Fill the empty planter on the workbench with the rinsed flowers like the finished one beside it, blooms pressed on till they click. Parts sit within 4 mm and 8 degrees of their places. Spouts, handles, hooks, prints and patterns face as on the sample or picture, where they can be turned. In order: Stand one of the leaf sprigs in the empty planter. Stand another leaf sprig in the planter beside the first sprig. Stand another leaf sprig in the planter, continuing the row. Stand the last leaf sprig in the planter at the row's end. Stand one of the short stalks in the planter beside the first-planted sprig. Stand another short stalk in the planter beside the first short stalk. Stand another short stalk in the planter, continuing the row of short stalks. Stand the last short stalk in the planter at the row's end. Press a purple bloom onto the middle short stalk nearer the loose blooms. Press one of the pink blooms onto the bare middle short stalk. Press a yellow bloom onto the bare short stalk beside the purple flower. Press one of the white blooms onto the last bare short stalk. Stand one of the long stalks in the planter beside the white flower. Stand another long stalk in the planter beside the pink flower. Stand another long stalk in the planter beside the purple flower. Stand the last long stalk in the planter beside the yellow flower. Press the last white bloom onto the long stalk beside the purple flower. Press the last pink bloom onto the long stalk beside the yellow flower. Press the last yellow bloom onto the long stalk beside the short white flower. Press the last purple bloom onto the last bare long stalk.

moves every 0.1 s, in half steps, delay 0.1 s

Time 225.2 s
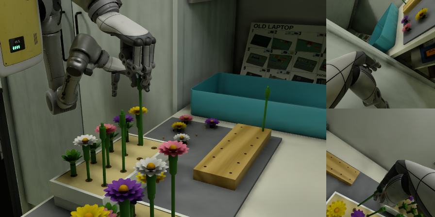C520 R488549438505600496583494445000t516538635i517562636m507547572r489544564e408500387 L470596569518592534402521495104t509510633i525388635m506387635r489387631e397614598

hold
hold
hold
R493514505
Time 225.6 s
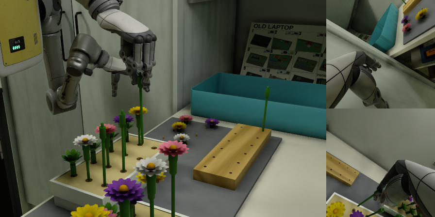C520 R488549437504600496583494445000t516538635i517562636m507547572r489544564e408500387 L470596568518592534402521495104t509510633i525388635m506387635r489387631e397614598

R487532507
R488542505
R491538504
R496526503
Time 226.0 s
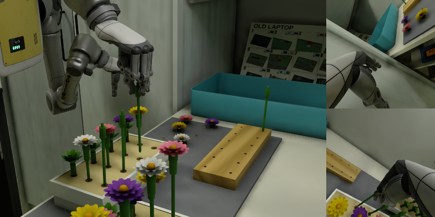C520 R487555438504600496583494445000t516538635i517562636m507547572r489544564e408502386 L470596569518592534402521495104t509510633i525388635m506387635r489387631e397614598

R498512504
R498506504
R498506504t501507498m500501499r500501499
R499506502
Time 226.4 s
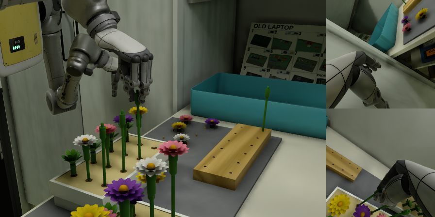C520 R486559438504600496583494445000t516538635i517562636m507547572r489545564e408504386 L470596569518592534402521495104t509510633i525388635m506387635r489387631e397614598

R499504502
R498502504
hold
hold
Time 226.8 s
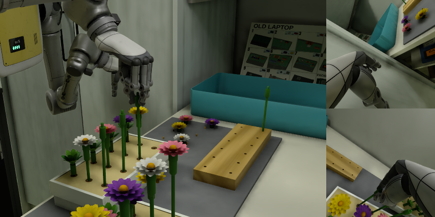C520 R487560438504600496583494445001t516538635i517562636m507548572r489545563e408505386 L470596568518592534402521495104t509510633i525388635m506387635r489387631e397614598

hold
R498508504
R498518504
R498522504
R497520501498500499500
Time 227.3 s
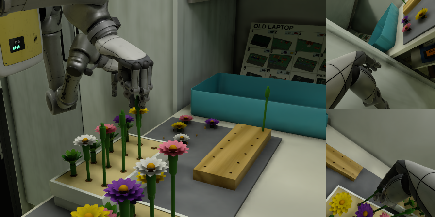C520 R487562438504600496583494445001t516538635i517562636m507548572r489545563e409506386 L470596569518592534402521495104t509510633i525388635m506387635r489387631e397614598

R497516501
R498508504t501505499i501494498
Rt500502499i500498499
Rt500499500i500501500
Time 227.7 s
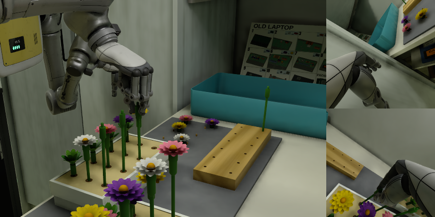C520 R486565438505600495583493445002t516537635i517563636m507548572r489545563e409507386 L470596569518592534402521495104t509510633i525388635m506387635r489387631e397614598

hold
Rt500499500i500501500
Ri500501500
Rt499497500i499503500
Rt499495500i499507500m500500502r500499502
Ri499505499r500498505
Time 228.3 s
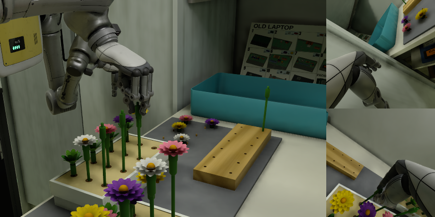C520 R486565438505600495583493445005t516535635i517564636m507548572r489545563e409507386 L470596569518592534402521495104t509510633i525388635m506387635r489387631e397614598

Rt500498499m500500502r500499506
Rt500500499m500500502r500499505
Rm500500502r500500503
Rt500501500m500500502
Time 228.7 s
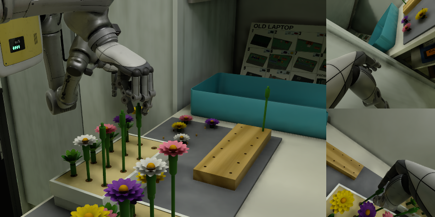C520 R486565438505600495583493445011t516532634i516569635m507548575r489543570e409507386 L470596569518592534402521495104t509510633i525388635m506387635r489387631e397614598

Rm500500502r500500501
Ri500499500m500500502
Rm500500502
Rm500500502
R499496502
R499480502m500500502
R499462502
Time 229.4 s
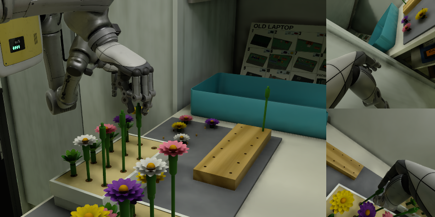C520 R487565438505600495583493445009t516533634i516569635m507548578r489543571e409507386 L470596569518592534402521495104t509510633i525388635m506387635r489387631e397614598

R502444505m500499501
R511436513
R543444530501496503500
R574462549501494503500
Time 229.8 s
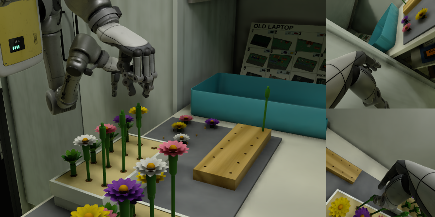C520 R489554439505600495583493445009t516533634i516568635m507547580r489543571e410503387 L470596568518592534402521495104t509510633i525388635m506387635r489387631e397614598

R590482560502494501500
R592492561500494500500
R590496560500494500500
R589498562500494500500
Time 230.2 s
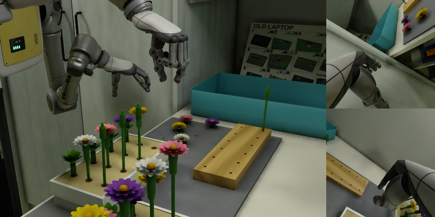C520 R509550452502600496586496449009t516533634i516568635m507547580r489543571e431505399 L471596569518592534402521495104t509510633i525388635m506387635r489387631e397614598

R589502562501494498500
R590506560501492498500
R591508558503492499500
R591510558503494499500
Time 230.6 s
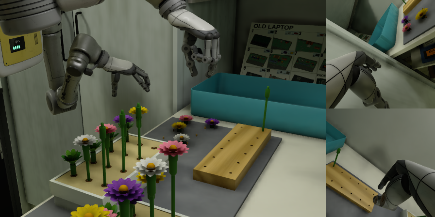C520 R526551463502600497588497453009t516533634i516568635m507547580r489543571e443507409 L470596569518592534402521495104t509510633i525388635m506387635r489387631e397614598

R590512560501494498500
R590512560501494498500
R590514560501494498500
R591518558501494498500
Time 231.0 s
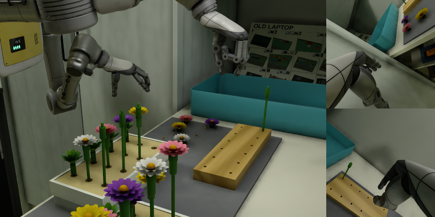C520 R545554475500600499590499457009t516533634i516568635m507547580r489543571e456508425 L470596569518592534402521495104t509510633i525388635m506387635r489387631e397614598

R590522557501494498500
R588522556501494498500
R577524551502494496500
R566526542
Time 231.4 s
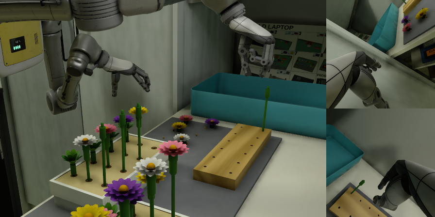C520 R563558487499600500592501461009t516533634i516568635m507547580r489543571e466510447 L470596569518592534402521495104t509510633i525388635m506387635r489387631e397614598

R546526529500496496500
R531522519
R516516509
R505510503
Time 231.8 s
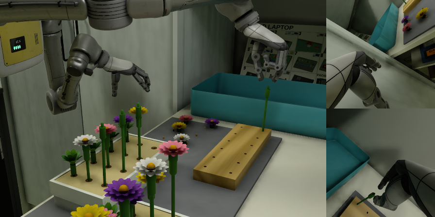C520 R573563493499600500593501463009t516533634i516568635m507547580r489543571e469512464 L470596569518592534402521495104t509510633i525388635m506387635r489387631e397614598

hold
R496500498500500500500
hold
hold
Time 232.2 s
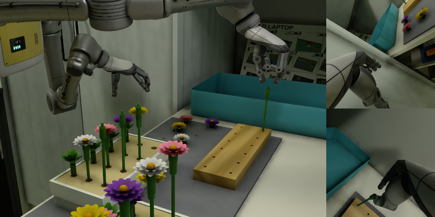C520 R573565493500600500593500463009t516533634i516568635m507547580r489543571e470512466 L470596569518592534402521495104t509510633i525388635m506387635r489387631e397614598

hold
hold
R495498497
R494498494
hold
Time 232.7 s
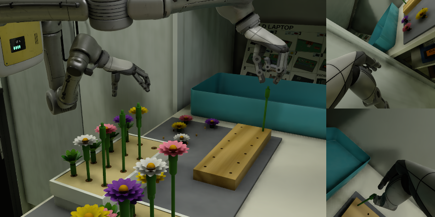C520 R573565493500600500593500463009t516533634i516568635m507547580r489543571e470512466 L470596569518592534402521495104t509510633i525388635m506387635r489387631e397614598

hold
hold
R496510500
R496522500
R496530498
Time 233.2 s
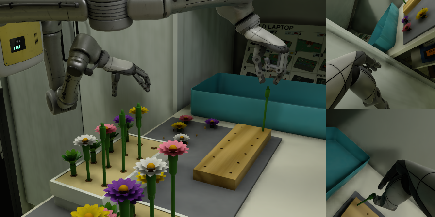C520 R573565493500600500593500463009t516533634i516568635m507547580r489543571e469513465 L470596569518592534402521495104t509510633i525388635m506387635r489387631e397614598

R496532498
R496526500
R496518500
hold
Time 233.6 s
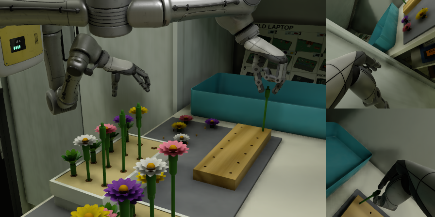C520 R573572493500600500593500463009t516533634i516568635m507547580r489543571e469516465 L470596569518592534402521495104t509510633i525388635m506387635r489387631e397614598

R496502500
hold
Rt500503500i500497500
Rt501505500i501496500
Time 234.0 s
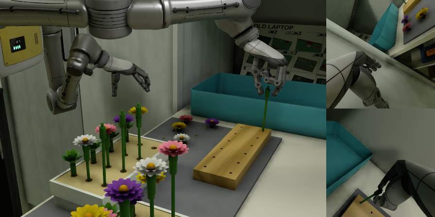C520 R573573493500600500593500463009t516533634i516568635m507547580r489543571e469517465 L470596569518592534402521495104t509510633i525388635m506387635r489387631e397614598

Ri501496500
Rt501504500i501496500
Rt501504500i500496500
Rt500499500i500496500
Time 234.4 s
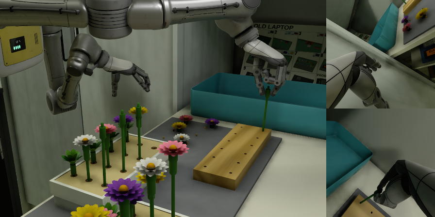C520 R573573493500600500593500463002t516537635i517564636m507547580r489543571e469517465 L470596569518592534402521495104t509510633i525388635m506387635r489387631e397614598

Rt500504499i500497499
Rt501506498i501495498m500500497r500500497
Rt501507498i501497498
Rt501508498i501495498m500500496r500500497
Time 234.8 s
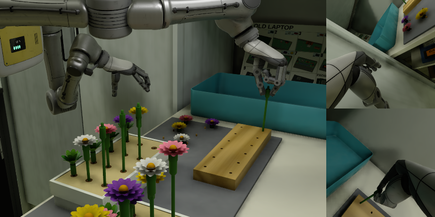C520 R573573493500600500593500463001t516538634i517563635m507547578r489544570e469517465 L470596569518592534402521495104t509510633i525388635m506387635r489387631e397614598

Rt501507498m500500497r500500497
Rt500506499i500494499m500500497r500500497
Rm500500497r500501497
R496488498
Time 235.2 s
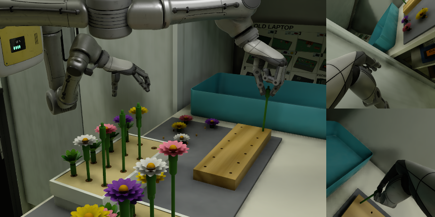C520 R573573493500600500593500463001t516538634i517563635m507547574r489544566e469517465 L470596569518592534402521495104t509510633i525388635m506387635r489387631e397614598

R496474498
R497458501t500507498i501494498m500500499r500501499
R497444501
R485436494
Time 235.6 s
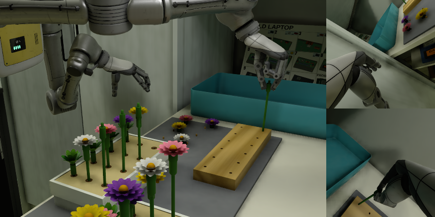C520 R573568493500600500593500463001t516538635i517562636m507547572r489545564e469515465 L470596569518592534402521495104t509510633i525388635m506387635r489387631e397614598

R464432483500502500500
R440438468500504500500e485484415
R422450456500506500500
R409462449502508501500
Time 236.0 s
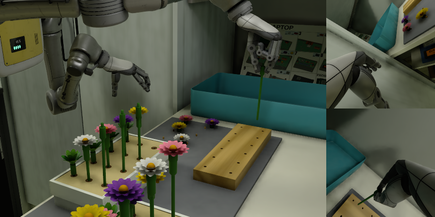C520 R565555489501600499592499462000t516538635i517563636m507547572r489545564e468509454 L470596569518592534402521495104t509510633i525388635m506387635r489387631e397614598

R405470449501508503500
R405474449501508503500t500506498
R405476449501508503500t500506498
R403480448501508503500t500506498
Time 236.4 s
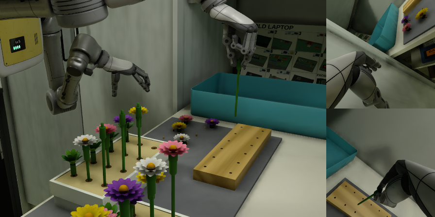C520 R547549478502600500590498457001t516538635i517563636m507547572r489545564e459506432 L470596569518592534402521495104t509510633i525388635m506387635r489387631e397614598

R402484450500506504500t500507498
R404484451500506504500t500507498e448496431
R404486451501508503500t500507498e447500435
R403490448501508503500t500506498
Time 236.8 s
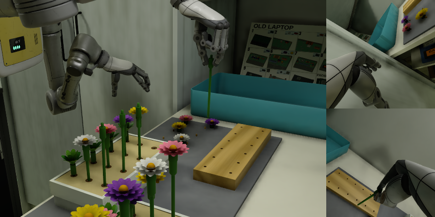C520 R527546468501600500588499452001t516538634i517562636m507547572r489545564e448504416 L470596569518592534402521495104t509510633i525388635m506387635r489387631e397614598

R403492448499508502500t500506498
R406498451499508502500t500506498
R415500456500508504500t500507498
R427506463500506504500t500507498
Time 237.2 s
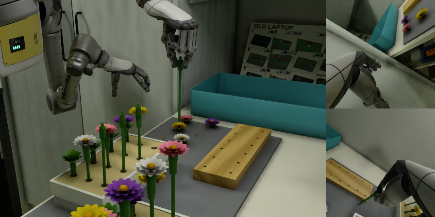C520 R508545457502600500585499448001t516538634i517562635m507547572r489545564e435503402 L470596569518592534402521495104t509510633i525388635m506387635r489387631e397613598

R441508470t499507498
R455512478499504502500t499506498
R473514488t499506498
R486512497t499506498
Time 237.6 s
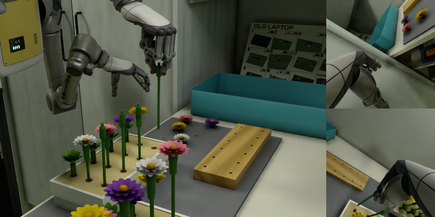C520 R497547451501600500583499445001t516538634i517562635m507547572r489545564e425502395 L470596568518592534402521495104t509510633i525388635m506387635r489387631e397613598

R493508501t499507498
Rt499507498
Rt499507498
Rt499507498
Rt499507498
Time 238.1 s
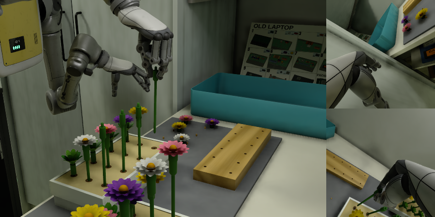C520 R496549450500600500583500445001t516538634i517562635m507547572r489545564e424503394 L470596569518592534402521495104t509510633i525388635m506387635r489387631e397613598

R499498502t499507498
Rt499507498
Rt499507498
R500498504t499506498
Rt499506498
R500498504t499507498
Rt499507498
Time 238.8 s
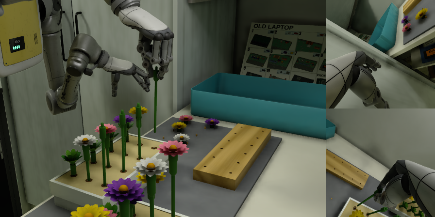C520 R497549451500600500583500445001t516538634i517562635m507547572r489545564e424503394 L470596569518592534402521495104t509510633i525388635m506387635r489387631e397613598

Rt499507498
R498500504t499506499
R492514507496500495500t499506499
R485530510492500493500t499507498
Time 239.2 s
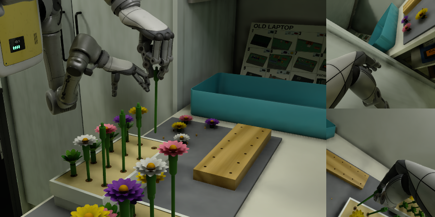C520 R496550451501600499583499445001t516538634i517562635m507547572r489545564e424503394 L470596569518592534402521495104t509510633i525388635m506387635r489387631e397613598

R485538510492500493500t499507498
R491536509t499507498
R495526504498500499500t498506498
R496514503t498506498
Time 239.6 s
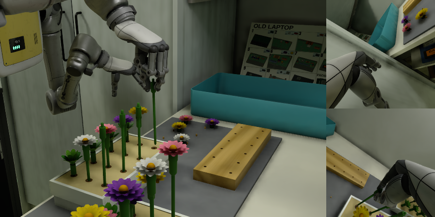C520 R495557452504600495583494445001t516538634i517562635m507547572r489545564e425506395 L470596569518592534402521495104t509510633i525388635m506387635r489387631e397613598

R499506502t498506498
R498506504t498507498
R498506504t498507498
R499506502t498506498
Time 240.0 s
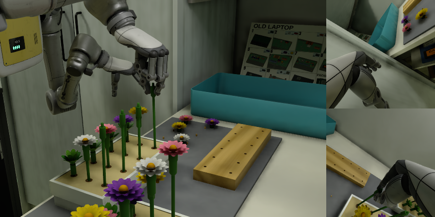C520 R495559452504600495583494445001t516538634i517562635m507547572r489545564e425507395 L470596569518592534402521495104t509510633i525388635m506387635r489387631e397613598

Rt498506498
Rt498506498
R497504501t498506498
Rt498506499
R497502501t498506499
R497488501t498506499
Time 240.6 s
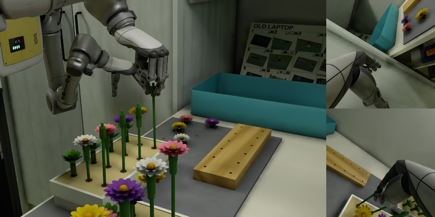C520 R495559452504600495583494445001t516538634i517562635m507547572r489545564e425508395 L470596569518592534402521495104t509510633i525388635m506387635r489387631e397613598

R497472501t498506498
R504454497t498507498
R507446492t498507498
R504458493t498507498
